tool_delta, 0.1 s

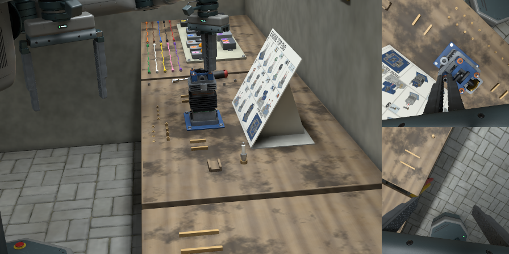R -269 385 1200, 0 100 1, -91 0 -41, 128. L 31 535 1914, 0 100 0, -80 0 60, 9. Base. Camera 734, -2 36 93, 100 6 0

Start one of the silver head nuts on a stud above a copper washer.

R500500500 L500500502500500576491 B500500500
